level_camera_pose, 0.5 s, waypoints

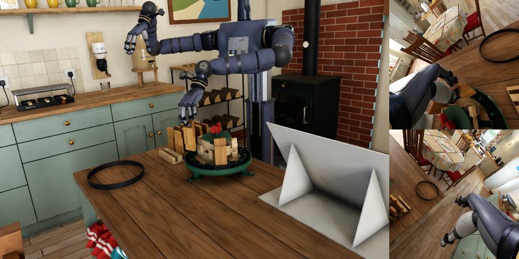R -272 66 1549, 0 100 0, -64 0 -77, 96, tips 15 -12 123, 21 106 124, 4 106 125, -13 107 122, -28 104 102. L -50 338 1163, -1 100 0, 61 0 79, 7, tips 15 -35 124, 23 -57 125, 6 -57 125, -10 -41 57, -21 -41 52. Base. Camera 560, -2 30 95, 100 7 0
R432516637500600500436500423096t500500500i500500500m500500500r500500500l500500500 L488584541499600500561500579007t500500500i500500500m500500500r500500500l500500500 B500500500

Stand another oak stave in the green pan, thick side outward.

L502585520500600500545500589000t502486496i499507498m500506497r500497498l500499499
